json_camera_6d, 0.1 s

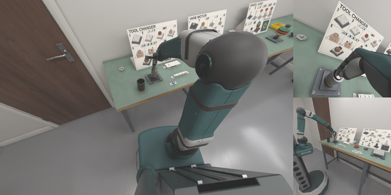R 51 -225 725, -13 52 85, 0 -85 52, 0, tips 17 39 124, 17 52 126, 7 44 63. Base. Camera 1483, 0 -52 -85
{"arm": {"position": [0.051, -0.225, 0.725], "rotation": [-0.991, -0.071, -0.111, 0.003, -0.854, 0.521], "gripper": 0.000, "thumb": [0.017, 0.039, 0.124], "index": [0.017, 0.052, 0.126], "middle": [0.007, 0.044, 0.063]}, "base": [0.000, 0.000, 0.000]}

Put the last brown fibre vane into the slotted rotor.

{"arm": {"position": [0.050, -0.223, 0.724], "rotation": [-0.982, 0.161, -0.097, -0.188, -0.837, 0.514], "gripper": 0.000, "thumb": [0.015, 0.046, 0.122], "index": [0.018, 0.043, 0.123], "middle": [0.007, 0.045, 0.063]}, "base": [0.000, 0.000, 0.000]}
